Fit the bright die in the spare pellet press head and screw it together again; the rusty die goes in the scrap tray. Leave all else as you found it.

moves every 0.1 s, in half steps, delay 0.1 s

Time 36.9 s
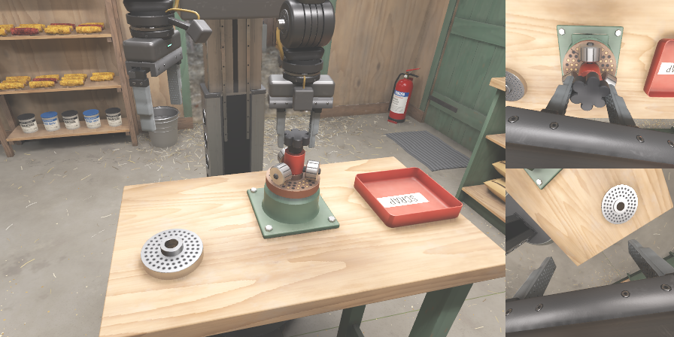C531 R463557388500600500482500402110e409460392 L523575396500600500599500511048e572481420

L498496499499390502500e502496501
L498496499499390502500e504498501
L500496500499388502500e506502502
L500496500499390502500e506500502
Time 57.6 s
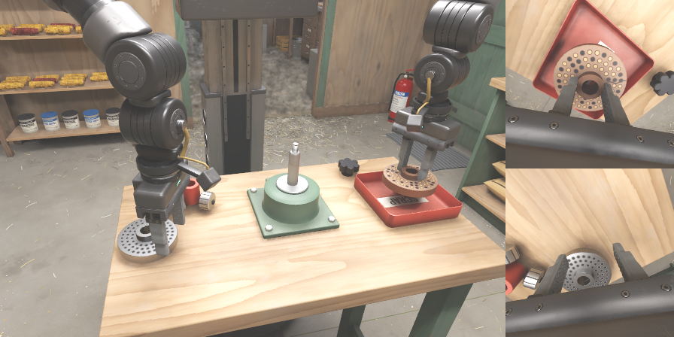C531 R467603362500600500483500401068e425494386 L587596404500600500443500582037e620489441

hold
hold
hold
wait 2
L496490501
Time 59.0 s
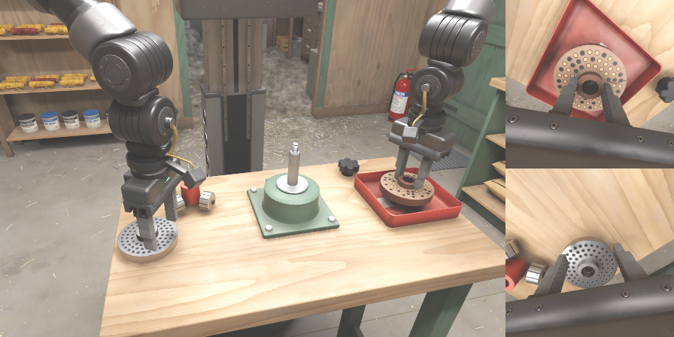C531 R460604366500600500472500404068e419495387 L587602404500600500443500582037e618493439

R459516529500518500500 L499520502
R479520515 L500510500e501522504
R492524506500504500500 L501504502
L501498502
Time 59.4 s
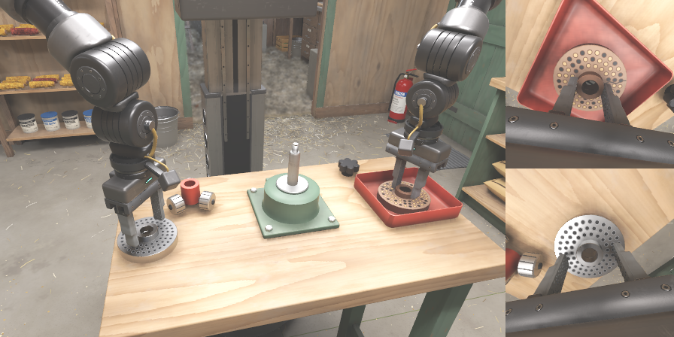C531 R453607371500600500462500408068e409498390 L586607404500600500443500582037e617498439

R499506502
hold
hold
hold
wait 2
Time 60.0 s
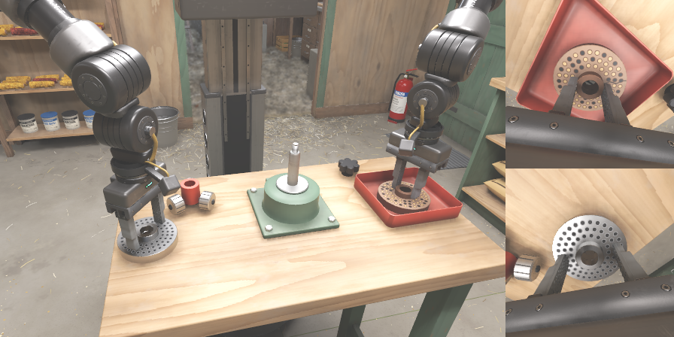C531 R453609371500600500462500408068e410500390 L587607404500600501443500582037e618499440

R502498501
hold
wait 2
R499498502500500500460 L500504500498500499531
R499498502500500500460
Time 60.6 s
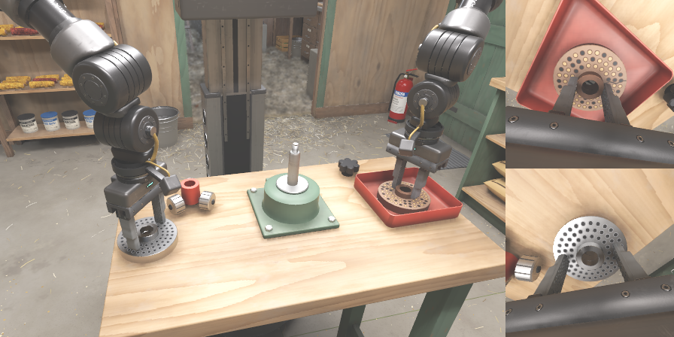C531 R453609371500600500462500408068e410500390 L587607404500600501443500582037e618499440

R500500500500500500460
R500500500500500500460 L500502500
R500500500500500500463
hold
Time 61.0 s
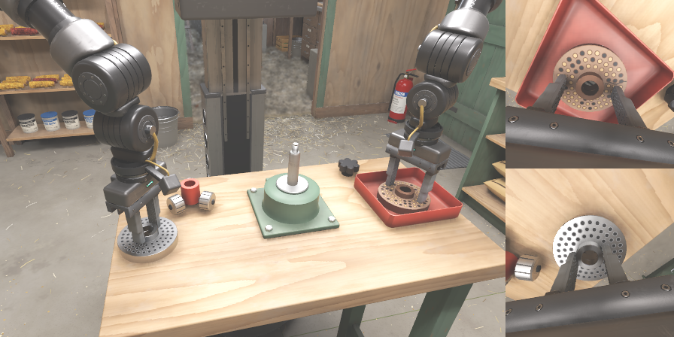C531 R453609371500600500462500408037e410500390 L587608404500600500443500582068e618500440

hold
hold
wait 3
R500502500 L502500501
hold
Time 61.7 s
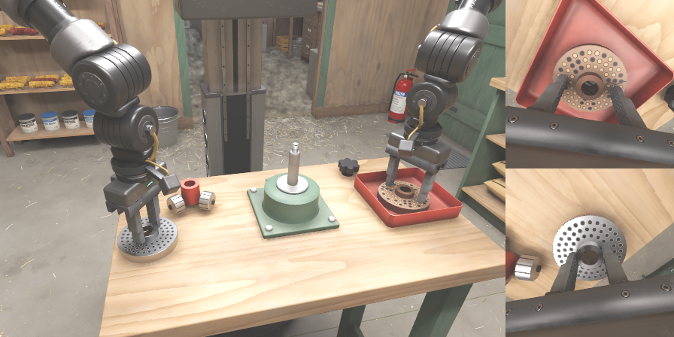C531 R453609371500600500462500408037e410500390 L587608404500600500443500582068e618500440

hold
hold
R500482500 L498484501500516500500
R502460501 L495466505500530500500
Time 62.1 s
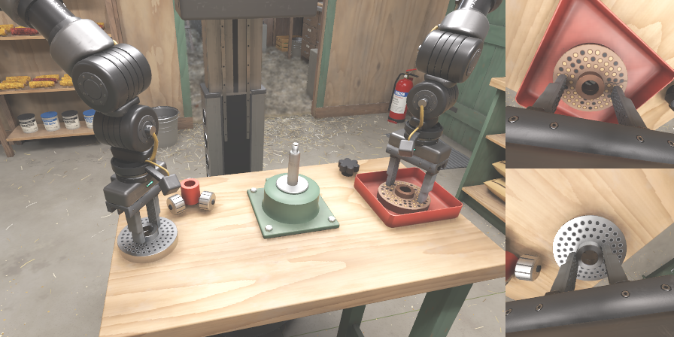C531 R453609371500600500462500408037e410500390 L587608404500600500443500582068e618500440

R508426500 L488456513500536500500
R517394506 L483456525500536500500
R530382512e500424494 L479462534500536500500
R543388516e512426493 L476472537500536500500
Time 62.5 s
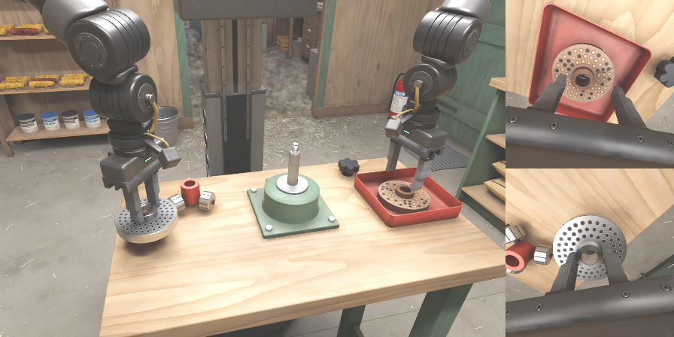C531 R455594371500600500462500408037e408492389 L584599407500600500466501594068e620493440

R557400521e527436493 L471482540500536500500
R571408523e542448490 L467488541500536500500e501492498
R581424530e556458490 L466492543502536501500e491490494
R590434534e571464490 L466496543502536501500
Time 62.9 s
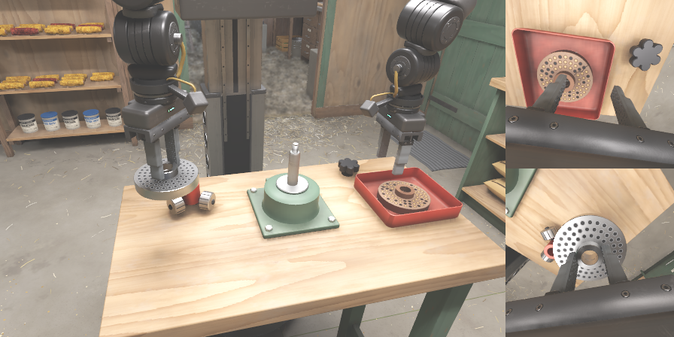C531 R467575376500600500461500408037e413480388 L578596415500600499492501600068e620489441

R596448536e583472491 L468500543500536500500
R598460536e584478493 L468504543500536500500
R602470537e598474499 L468504543500536500500
R603476539e606470505 L466508543500536500500
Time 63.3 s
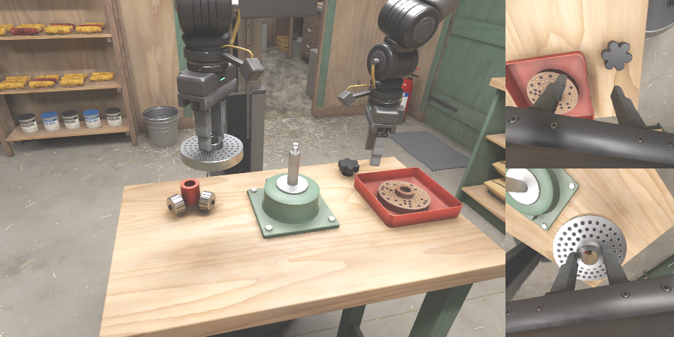C531 R487567383500600500461500408037e429474386 L571596424500600500519500598068e618489439

R603482539e603480508 L468512541500534500500
R603488539e602490514 L471520540500534500500
R600490538e597498517 L478526529500536500500e487536495
R592492536e590502521 L484532521501534498500e497550503
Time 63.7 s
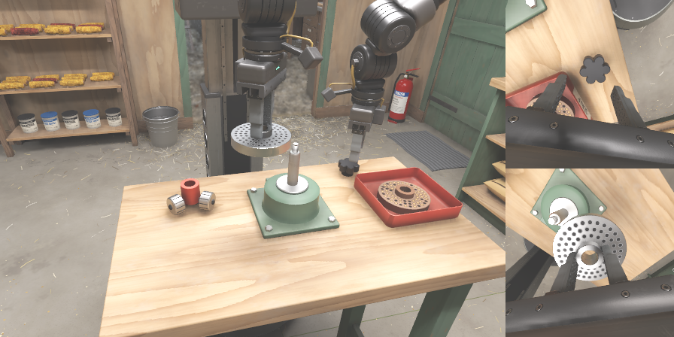C531 R508565391500600500462500408037e451471387 L564599432500600500543500590068e614491436

R575492530e570502518 L493520511500522500500
R550494521e546502514 L498508506
R526492511e525498509
Re509494504
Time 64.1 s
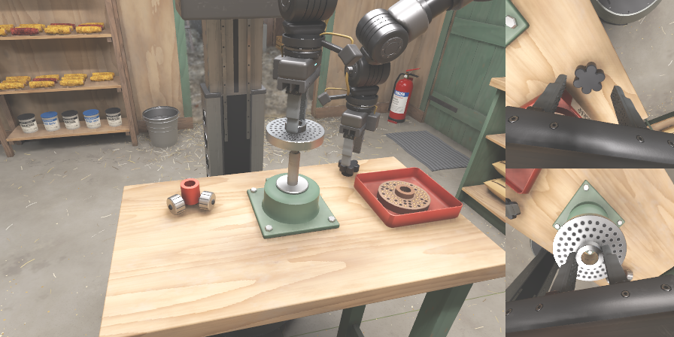C531 R523565396500600500462500408037e466472391 L563603434500600500555500584068e613498437

hold
hold
R499492502
hold
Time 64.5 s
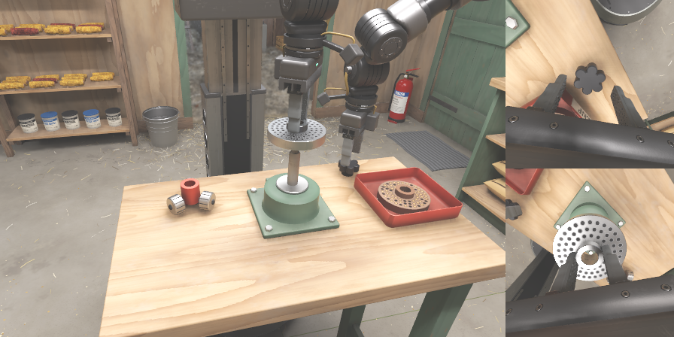C531 R523565396500600500462500408037e467472392 L563603434500600500554500584068e613498437

R499492504
R499492504
hold
hold
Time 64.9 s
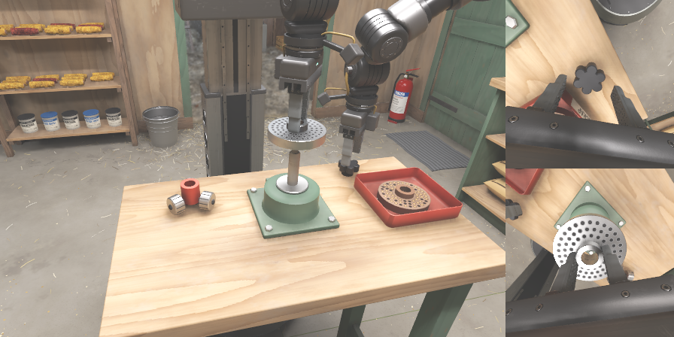C531 R523565396500600500462500408037e467472392 L563603434500600500554500584068e613498437

hold
R499508502
R499526502
R498536501502500501500
R498534501e504522499
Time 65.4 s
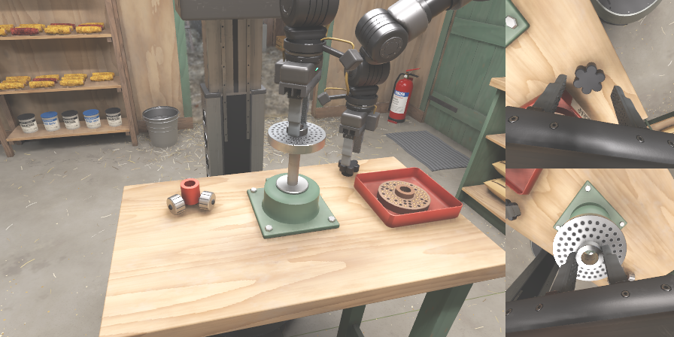C531 R523568396500600500462500408037e467474391 L563603434500600500554500584068e613498437

R499534502e504520499
R501538502e504526499
R499548504e506536500
R499552502e508542502 Le502500501
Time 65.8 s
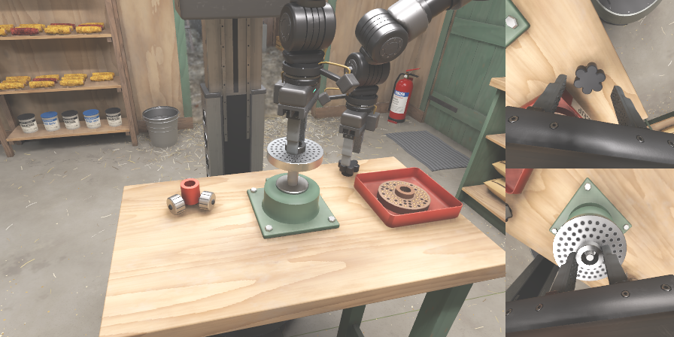C531 R523577396500600501462500408037e469480391 L563603434500600500554500584068e613498437

R499546502e507530504
R499538504
R499524504
R499518502500500500531
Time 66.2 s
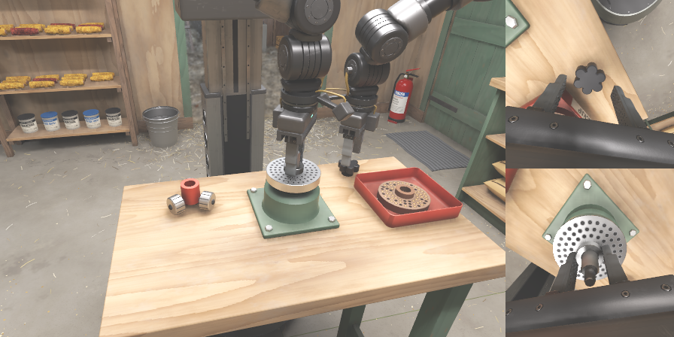C531 R523589396500600501462500408037e470489392 L563603434500600500554500584068e613498437

R499508502
hold
hold
hold
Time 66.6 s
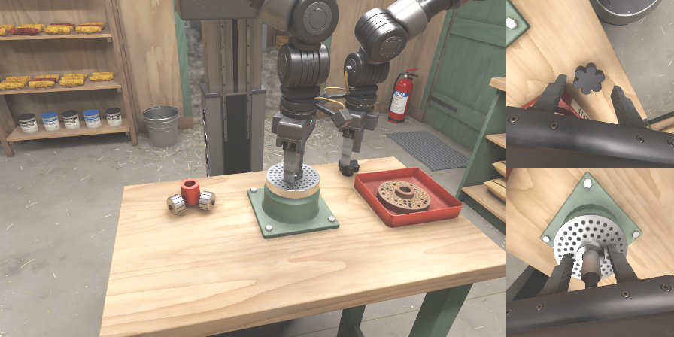C531 R523591397500600500462500408060e471491392 L563603434500600500554500584068e613498437

hold
L499498502
hold
hold
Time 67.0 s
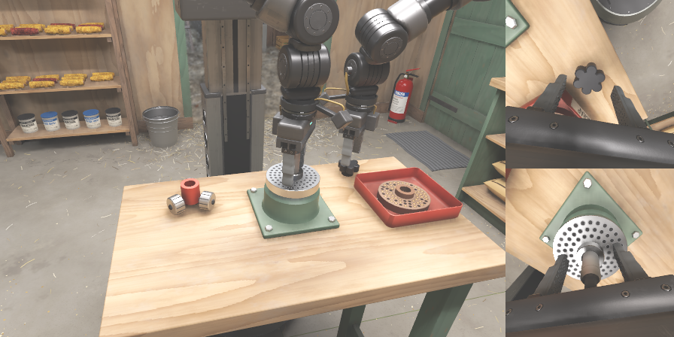C531 R523592396500600501462500408068e471491392 L563603434500600500554500584068e613498437

hold
hold
L500500500
hold
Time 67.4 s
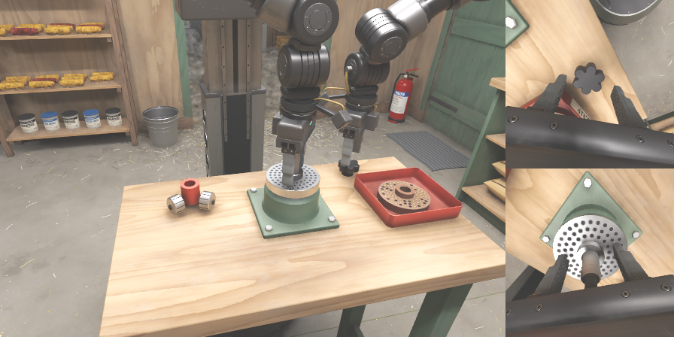C531 R523592397500600501462500408068e471491392 L563603434500600500554500584068e614498437

R498500499
hold
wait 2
R500480500
R500456500
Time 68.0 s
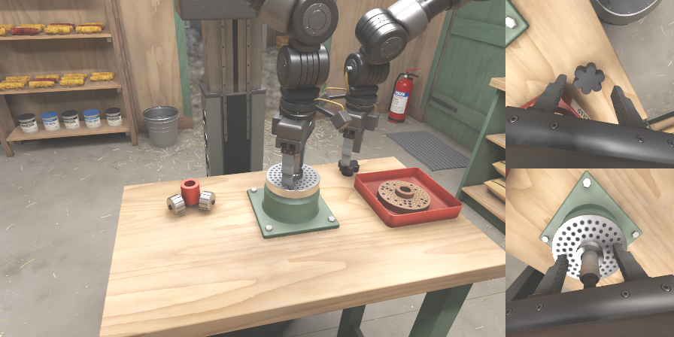C531 R523592396500600501462500408068e471491392 L563603434500600500554500584068e614498437

R500428500
R496412501
R473412501500498500500e465430491
R445428504
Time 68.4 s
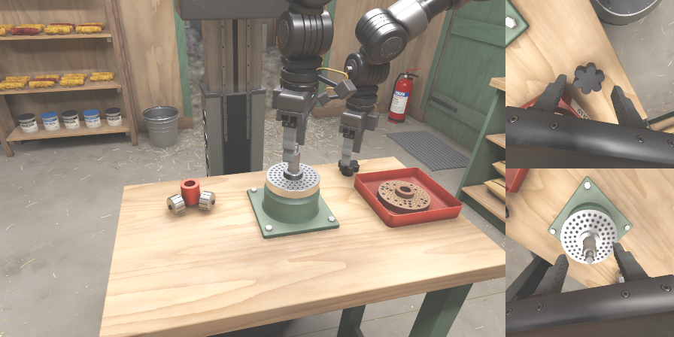C531 R522576396500600500462500408068e468482391 L563603434500600500554500584068e614498437

R416458505500494500500
R395484506500492500500
R386502507500490500500
R388510510502490501500e402496489
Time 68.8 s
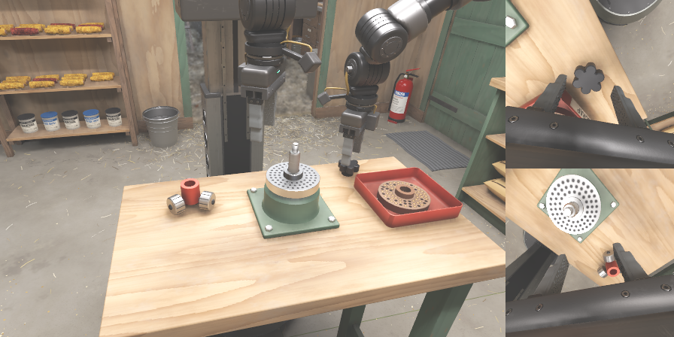C531 R504569398500600500466500406068e453473387 L563603434500600500554500584068e614498437

R394520510502490501500
R397530508500492500500
R405550508500492500500
R416568507500490500500
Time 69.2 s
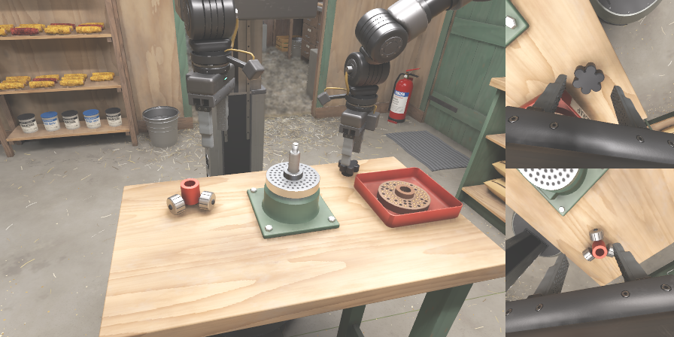C531 R482574399501600500472500404068e432475386 L563603434500600500554500584068e614498437

R437584504501490502500
R460588504499492502500e475560502
R481576503500492500500
R493554502500490500500
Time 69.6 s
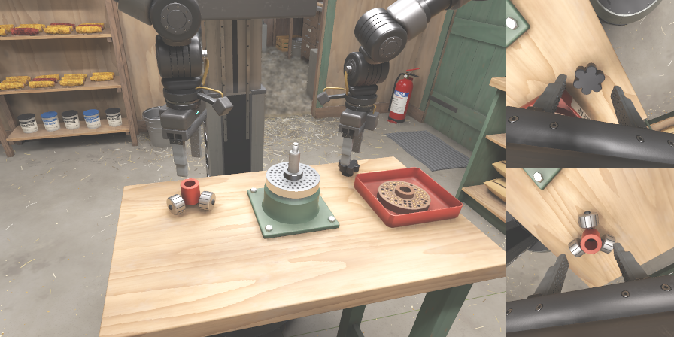C531 R470591400500600501479501402068e421487386 L563602434500600500554500584068e614498437

R498530501
hold
hold
hold
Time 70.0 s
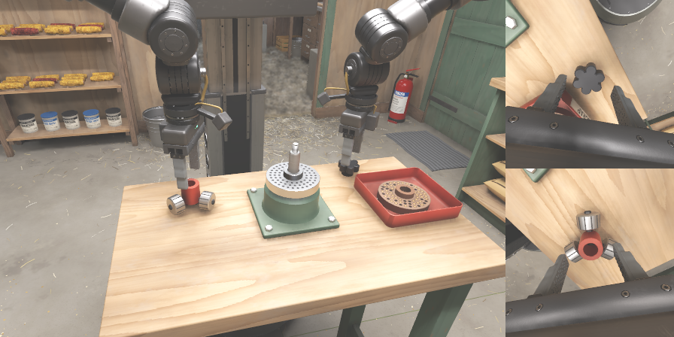C531 R469596400500600501483501402068e420493387 L563603434500600500554500584068e613498437

hold
hold
R501516498498500499500
R501530498
R500536500
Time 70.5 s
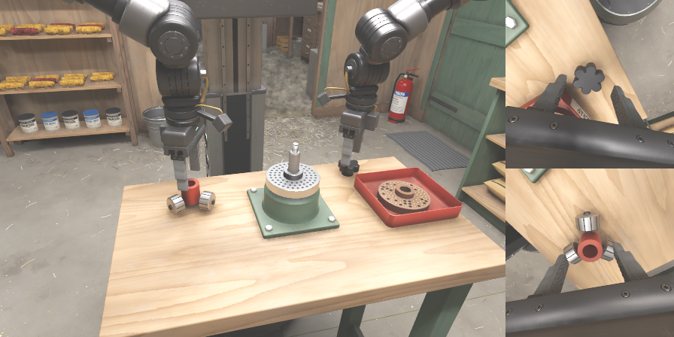C531 R469598400500600500483500402068e420493387 L563603434500600500554500584068e613498437

R501530498
R500518500
hold
hold
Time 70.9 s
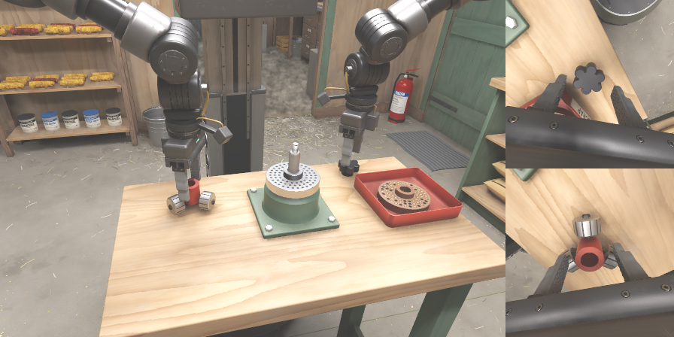C531 R469603400500600500483500402068e421498387 L563603434500600500554500584068e613498437

R500500500500500500460
R498500499500500500460
R500500500500500500460
R500500500500500500460
R500500500500500500462
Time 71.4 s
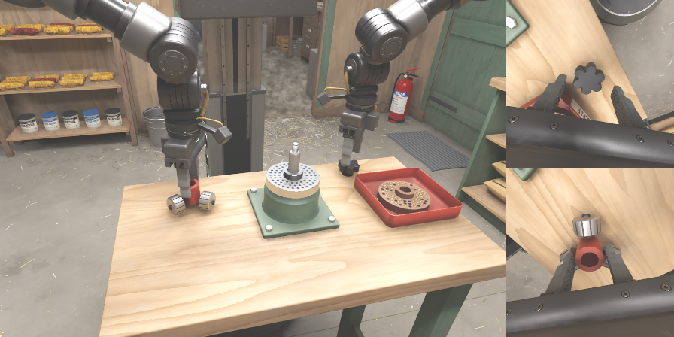C531 R469604400500600500483500402038e421498387 L563603434500600500554500584068e614498437

hold
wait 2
R500478500
R502454501
R508418500e502434492
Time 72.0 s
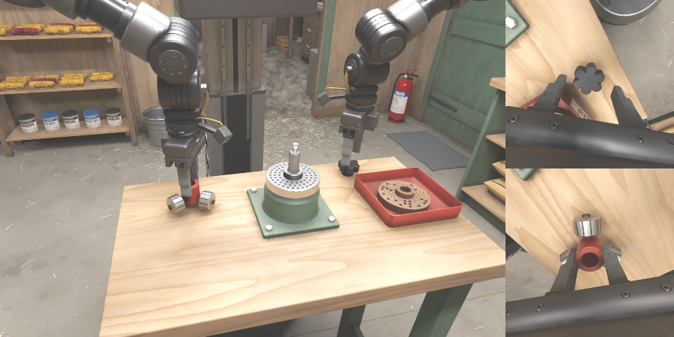C531 R469603400500600500483500402037e421498387 L563603434500600500554500584068e614498437

R516390500
R527380499
R542380499
R556394498
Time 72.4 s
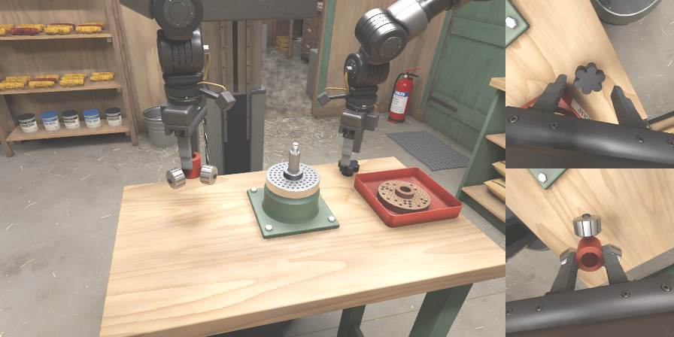C531 R472584400500600500482500402037e422483386 L563603434500600500554500584068e614498437

R574406495e560428501
R591424493e578444504
R603440492e591456507
R611464496e599480509
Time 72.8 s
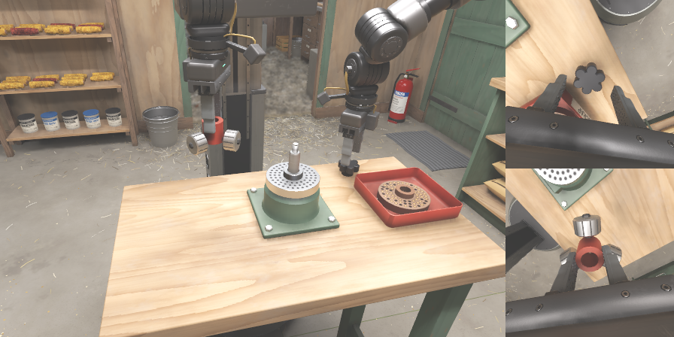C531 R486565398500600500483500402037e433469386 L563602434500600500554500584068e613498437

R616476493e602490512
R611490494e601502516
R605494494e596500521
R584494495e575502520
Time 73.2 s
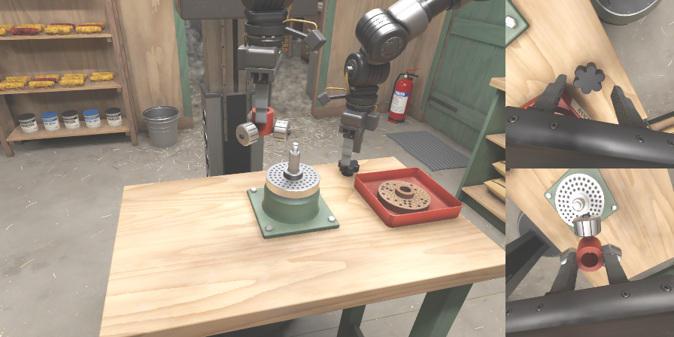C531 R510561397500600500483500402037e455467389 L563603434500600500554500584068e614498437

R559492497e557498519
R529492499e527500509
Re509496504
hold
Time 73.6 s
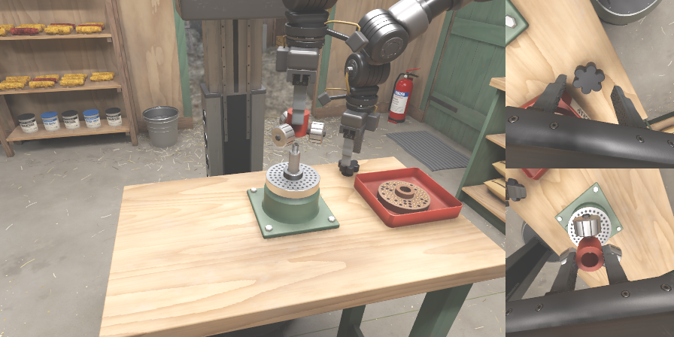C531 R523561396500600500483500402037e467468392 L563603434500600500554500584068e614498437

hold
hold
hold
hold
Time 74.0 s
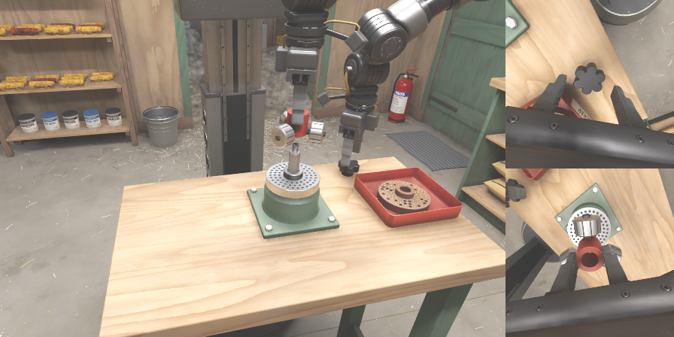C531 R523561396500600500483500402037e467467392 L563603434500600500554500584068e614498437

R499494502
hold
hold
hold
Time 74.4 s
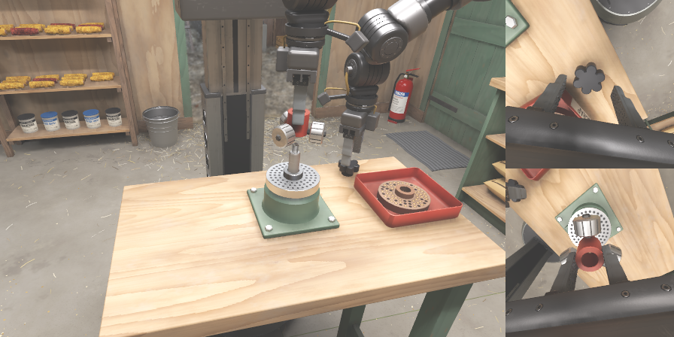C531 R523561396500600500483500402037e467468392 L563603434500600500554500584068e614498437

R501510502 L499512502
R501530502 L498526501
R499542502 L498536501501498498500
R500540500 L499536502
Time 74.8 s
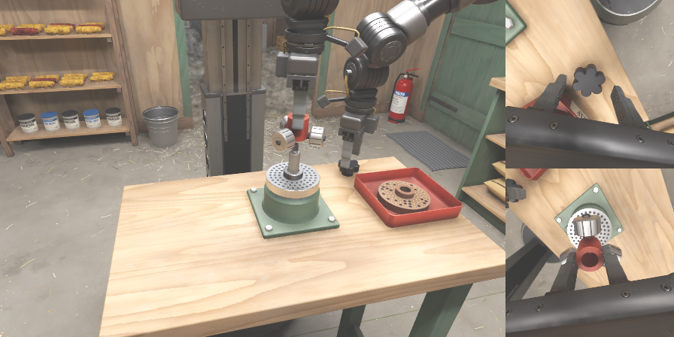C531 R523565396500600500483500402037e468470392 L563605434500600500554500584068e613501437

R498538499 L499532502
R498536501e504524499 L499524502
R499536502e508524500 L499512502e499510502
R501536502e508526502 Le500500500
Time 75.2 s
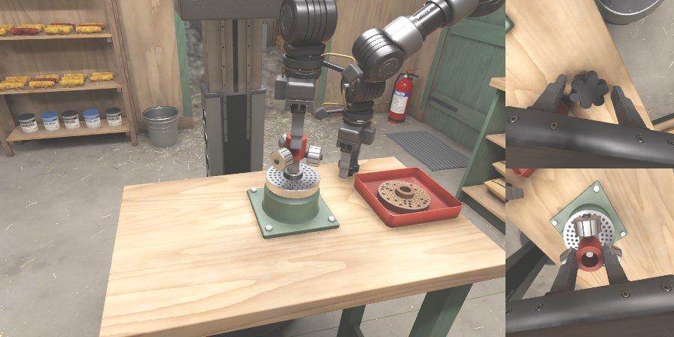C531 R523574396500600500483500402037e469477392 L563612434501600500554499584068e612506437

R499528502e506518502 L500500500
R499516502
hold
hold
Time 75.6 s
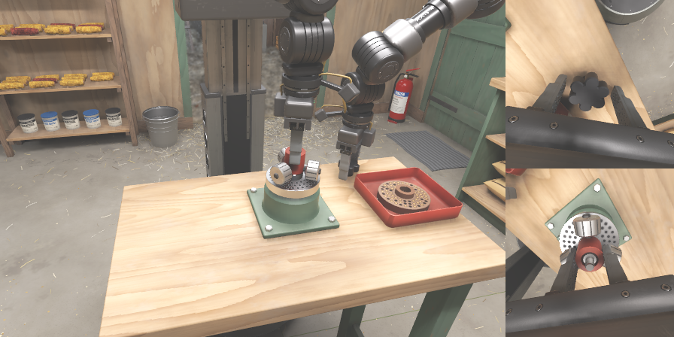C531 R523582396500600500483500402037e470482392 L563613434501600500554499584068e612506437

hold
R501502502500500500531 L499500502500500500460
L499500502500500500460
L500500500500500500460
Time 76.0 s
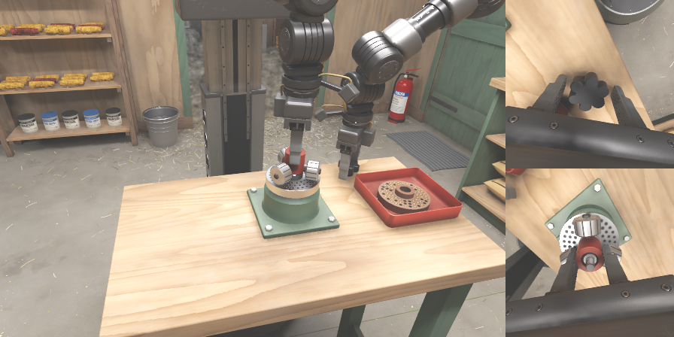C531 R523582396500600500483500402037e470482392 L563613434501600500554500584066e612506437

L500500500500500500460
L500500500500500500490
L500500500500500500490
R498500499 L500500500500500500490
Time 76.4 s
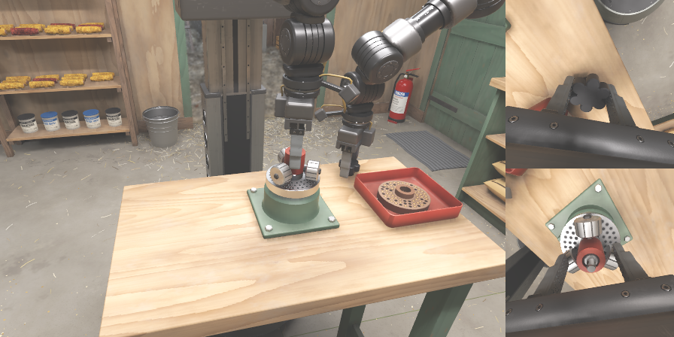C531 R524582396500600500483500402068e470482392 L563613434501600500554499584047e612506437

hold
hold
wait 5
R498500499 L499500498
hold
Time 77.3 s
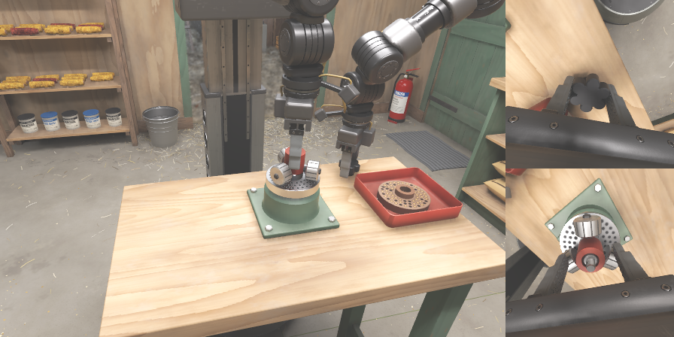C531 R523582396500600500483500402068e470482392 L563613434501600500554499584047e612506437

hold
hold
R500480500 L500480500499484502500
R498460499 L498458499499468502500
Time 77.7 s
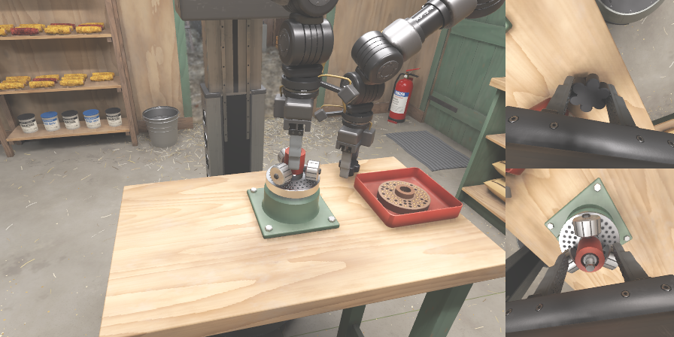C531 R523582396500600500483500402068e470482392 L563613434501600500554499584047e611506437

R490434499 L498442499500462500500
R473426499 L496438499500462500500
R440442493 L493434494500462500500
R410470489e414468480 L490436491500462500500e495450488
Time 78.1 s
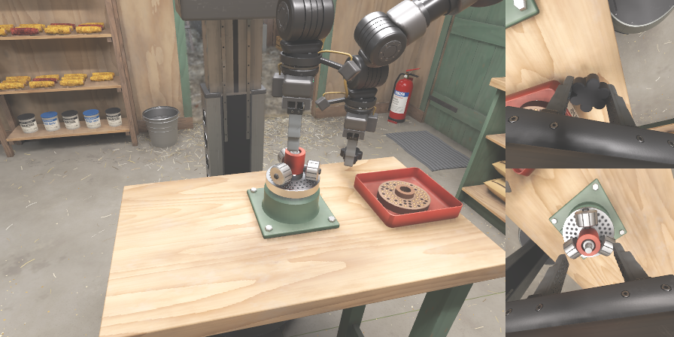C531 R521570396500600500483500402068e466474391 L563602434500600500531500595047e614500437

R394490485e402480480 L487438488501462498500
R389498483e397490483 L485438488500462500500
R391502488e397494490 L481438485502462501500
R393502489e398494496 L480442482502462501500
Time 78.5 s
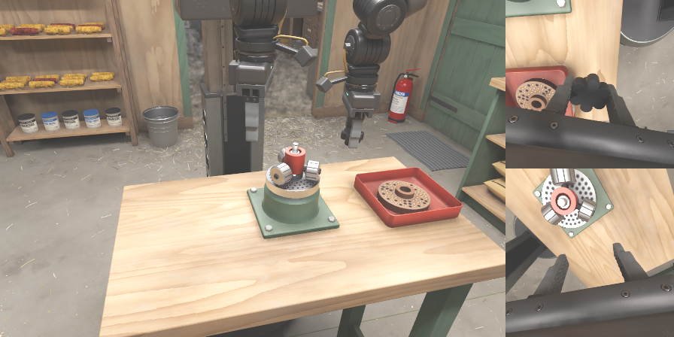C531 R500566393500600500483500402068e446470387 L560589432501600500504500600047e612489435

R393500489 L476444479500462500500
R392498486 L472448474500462500500
R394500487 L464454470500460500500
R404500487 L461458467500460500500
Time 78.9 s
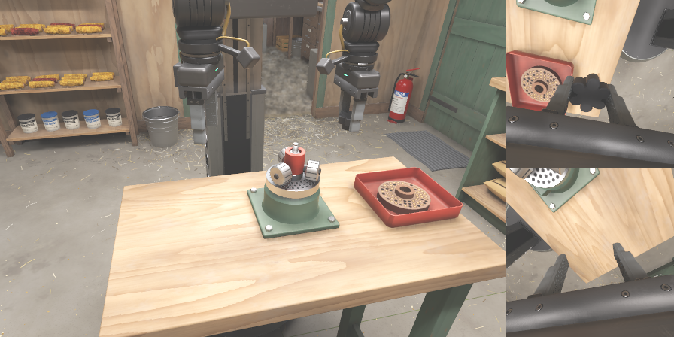C531 R478566390500600500483500402068e424469387 L556577427500600500476500597047e609480432

R424500490e427496518 L460464463500462500500
R446500494e448492515 L459472460500462500500
R474500497e475496508 L457480460500462500500
L455484457498462499500e447476480
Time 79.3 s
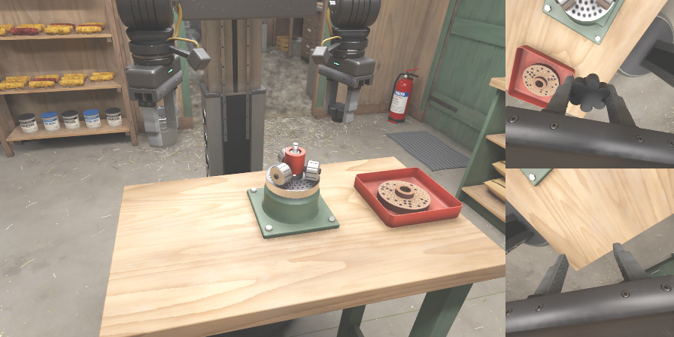C531 R461567388501600500483500402068e408468391 L547570420501600501450500587047e601475429

R500500500 L453492457498462499500e441472480
L453496457499462502500e444484483
L451498456499462502500e448498484
L451498456498462499500e448508484
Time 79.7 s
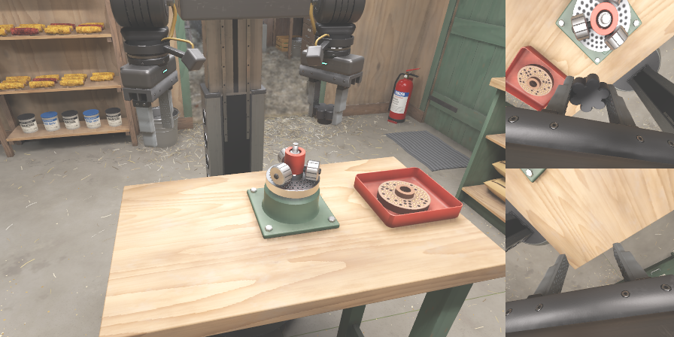C531 R460566388500600500483500402068e407468391 L537568411501600501428500569047e589471425

L451498456498462499500
L453500457500462500500
L458500462499462502500
L465500468498466501500
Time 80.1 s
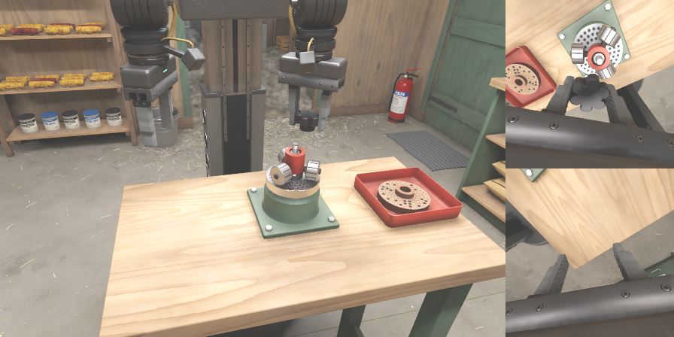C531 R460566388500600500483500402068e407468391 L527568401501600501411500546047e578474422

L480504480498478499500
L493508494
L500508500
L500506500
